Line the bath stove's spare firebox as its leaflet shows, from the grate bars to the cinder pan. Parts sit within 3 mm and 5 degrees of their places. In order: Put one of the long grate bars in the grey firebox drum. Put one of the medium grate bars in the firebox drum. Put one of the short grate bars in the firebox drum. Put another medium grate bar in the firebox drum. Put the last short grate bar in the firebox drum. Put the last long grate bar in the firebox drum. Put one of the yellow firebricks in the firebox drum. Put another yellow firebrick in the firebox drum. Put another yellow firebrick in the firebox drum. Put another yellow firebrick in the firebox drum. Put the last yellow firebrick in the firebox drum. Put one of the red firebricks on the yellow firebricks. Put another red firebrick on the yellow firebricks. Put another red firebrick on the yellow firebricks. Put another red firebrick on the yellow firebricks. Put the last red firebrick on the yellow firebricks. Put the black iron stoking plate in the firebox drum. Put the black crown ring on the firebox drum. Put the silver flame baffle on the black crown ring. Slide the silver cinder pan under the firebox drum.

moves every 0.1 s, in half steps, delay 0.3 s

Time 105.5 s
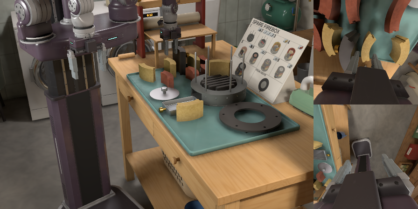C526 R442626566500600500419500441094e414510590 L515671735500600500407500463039e504546721

L497526497
L499520499
L499510499
L499502499
hold
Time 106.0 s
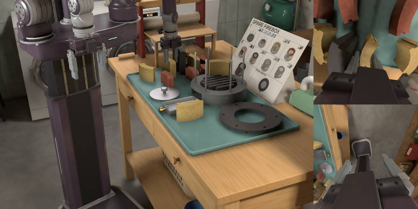C526 R442626566500600500419500441094e413510590 L515682735500600500407500463039e506556724

hold
L499498499500500500461
hold
hold
hold
hold
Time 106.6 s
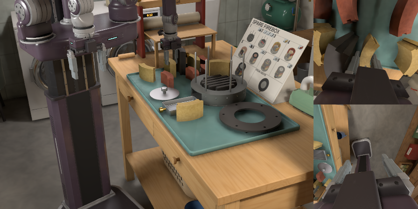C526 R442626566500600500419500441094e414510590 L515683735500600500407500463031e506558724

hold
L499488499
Re499500501 L499476499e501478501
L499454501
L497436500
L499428499
